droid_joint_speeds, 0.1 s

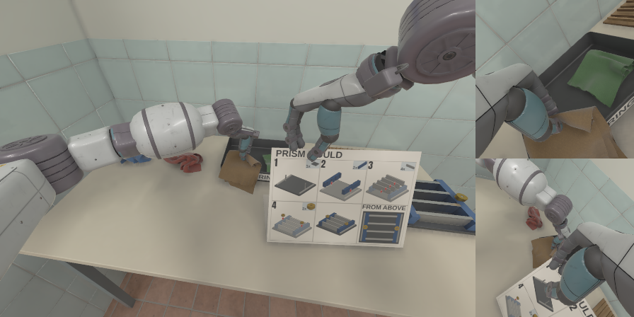R joints 134 60 -90 133 86 -65 39, 554 -106 342, 0 0 -100, 78 62 0, 25, tips 21 35 153, 29 81 155, 6 81 155. L joints 100 35 -81 96 52 -65 48, 819 37 97, -1 0 -100, -95 30 1, 0, tips 20 -44 153, 26 -62 154, 9 -56 79. Torso joints 461. Base. Head 6 40. Camera 210 8 589, 76 7 -64, 10 -100 0

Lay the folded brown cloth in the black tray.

[0.00, 0.00, 0.00, 0.00, 0.00, 0.00, 0.01, 0.79, 0.000, 0.000, 0.000, 0.000, 0.000, 0.000, 0.000, 0.000, 0.000, -0.03, -0.14, 0.02, -0.25, -0.17, -0.05, 0.19, 1.00, 0.000, 0.000, 0.000, 0.000, 0.000, 0.000, 0.000, 0.000, 0.000, 0.000, 0.000, 0.000, 0.00, 0.00, 0.00]
